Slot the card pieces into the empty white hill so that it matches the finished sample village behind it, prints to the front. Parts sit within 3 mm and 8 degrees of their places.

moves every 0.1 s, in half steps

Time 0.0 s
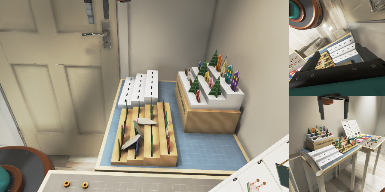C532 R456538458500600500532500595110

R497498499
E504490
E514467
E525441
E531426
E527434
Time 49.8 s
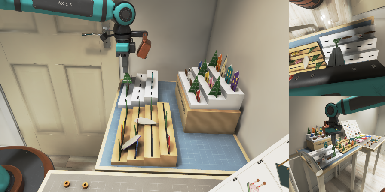C532 R483586437504600500505500600001

R492532498
R494542498
R498548498
R498554500
R498548500
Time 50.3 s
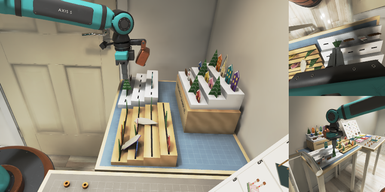C532 R483595436505600500505500600001

R498540500
R498524498
hold
hold
R498500498500500498500
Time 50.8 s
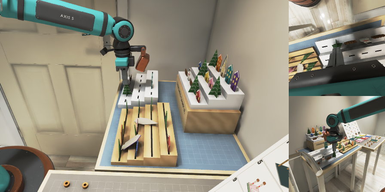C532 R483600437505600500505500600001

hold
hold
hold
R498500500500500500515
hold
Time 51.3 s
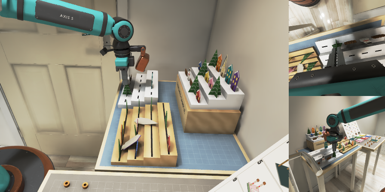C532 R483600436506600500505500600015

hold
hold
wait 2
R498472498
R500446494500502500500
R505428474496512498500
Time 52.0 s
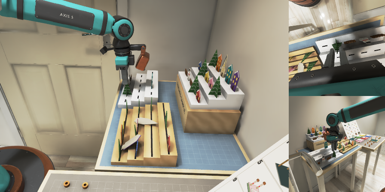C532 R483597436505600500506500600016

R513432447492524498500
R522456412486542501500
R530478386482554502500
R531498373478566504500
R531504370477572506500
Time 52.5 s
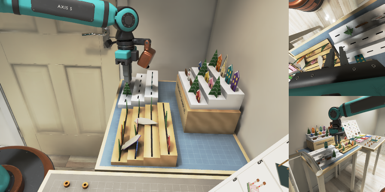C532 R487589419503599489534509594016

R529506373476576509500
R528508375475580512500
R525508380476580515500
R525508382475582517500
R524508384479580519500
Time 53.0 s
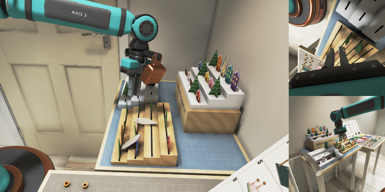C532 R493591396487597477573525563016

R524508383481580521500
R525508382486578524500
R526506380489574526500
R528510381491568524500
R528514385494560521500
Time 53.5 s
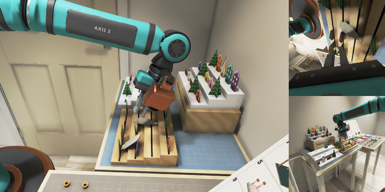C532 R499593372460590482590543512016

R522520407497548516500
R513526434498532510500
R505520465499518506500
hold
hold
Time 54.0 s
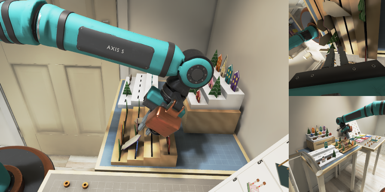C532 R503597357448585494585551486016

hold
R491510497500498500500
R483522497
R479528497
R479524497
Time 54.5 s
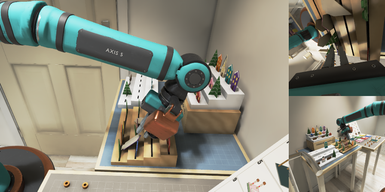C532 R501600356447585494585551486016

R482512499
R482500499
R480490501
R478486502
R478484504
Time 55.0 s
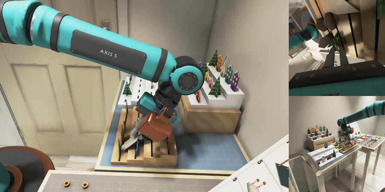C532 R497601356447585493585551486016

R480486503
hold
hold
hold
R498498498500500500484
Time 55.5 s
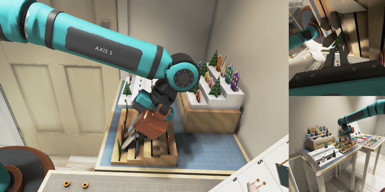C532 R495600357448585493585551486016

hold
hold
hold
hold
hold
R498478498
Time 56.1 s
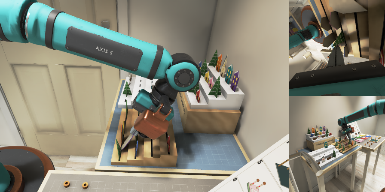C532 R495600357447585493585552487001

R498452498500500498500
R498408498500496498500
R498380502499484496500
R505382520501458492500
R511404541502430488500
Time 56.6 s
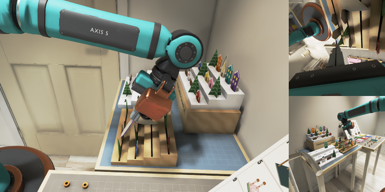C532 R495583357450586489587550494001

R518436559507408486500
R521458569509398484500
R523474572511394486500
R525484573514392486500
R524490573517390489500
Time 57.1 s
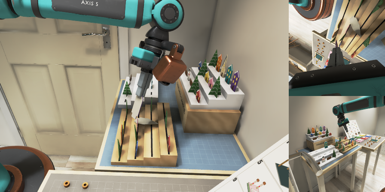C532 R500574371475591468572540556001

R523494571519388492500
R521496573520388495500
R520500575521388496500
R518500577522388499500
R518500578521386503500
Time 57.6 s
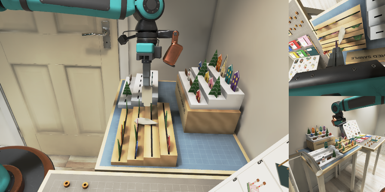C532 R505574387503596473508527596001

R517500579521386506500
R516500580519388510500
R514500580518390511500
R512502582514390513500
R512508584511390517500
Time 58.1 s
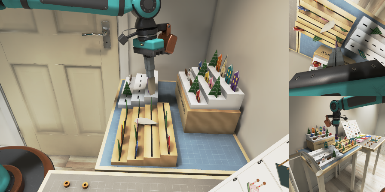C532 R508574402511599490440515578001

R510514584508394518500
R511526581507402518500
R508536571504414516500
R505540550503436512500
R501534527502458508500
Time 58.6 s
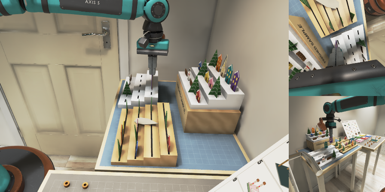C532 R511579419503600499402503519001

R497520509501478504500
hold
R496500500
hold
hold
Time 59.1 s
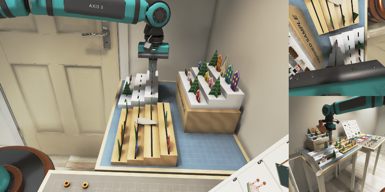C532 R511583421500600500400500505001

R498506498
R498516498
R498524498
R498524500
R498520500
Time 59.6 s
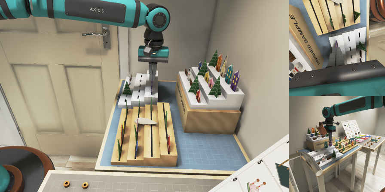C532 R511586421500600500400500505001

R498516500
R498508498
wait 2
R498496498
R498488498
R498478498
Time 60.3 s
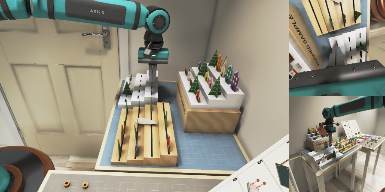C532 R511588421500600500400500505001

R498468498
R496468498
R498476500
R498484500
hold
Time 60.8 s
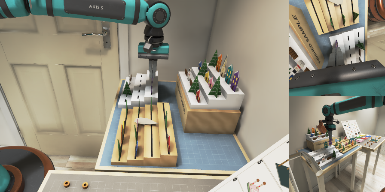C532 R511583421500600500400500505001

hold
hold
R498506498
R498516498
R498524498
R498524498
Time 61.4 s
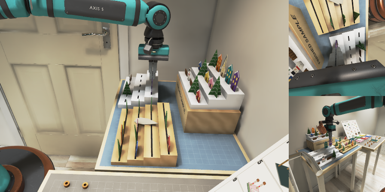C532 R511585421500600500400500505001

R496520498
R496516498
hold
hold
hold
R500496500
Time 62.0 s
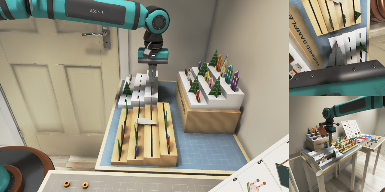C532 R511588421500600500400500505001

R500488500
R498478500
R496468498
R496468498
R498474498
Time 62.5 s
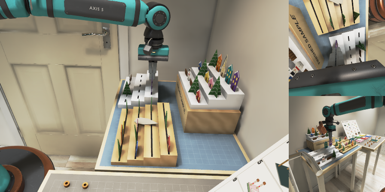C532 R511584421500600500400500505001

hold
hold
hold
hold
R498506498
R498516498
